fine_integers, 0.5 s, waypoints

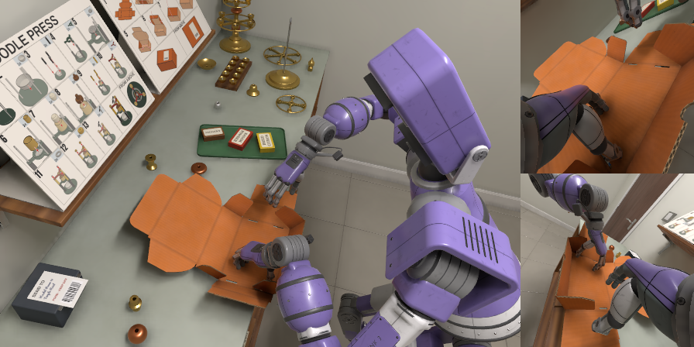R 401 -141 114, 12 12 -99, 47 87 17, 73, tips 15 3 124, 21 91 125, 4 91 125, -12 91 122. L 419 63 19, -4 3 -100, -90 44 5, 73, tips 15 -3 125, 21 -91 125, 4 -91 125, -12 -92 122. Base. Camera 326 689 1000, 13 -71 -69, -96 -26 8
40102,-14106,11364,7497,29546,2299,7255,1494,328,12433,2066,9060,12509,390,9107,12507,-1240,9135,12165,41949,6329,1943,16465,-26487,-755,7326,1460,-278,12456,2121,-9077,12533,422,-9132,12502,-1242,-9162,12160,0,0,0

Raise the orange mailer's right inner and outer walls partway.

39878,-21270,9410,5515,29334,6493,7226,1476,297,12430,2140,9130,12520,384,9195,12508,-1247,9146,12166,41423,6590,798,16193,-26220,-1374,7212,1468,-272,12455,2138,-9049,12533,423,-8729,12703,-1247,-9132,12159,-20,-21,-2
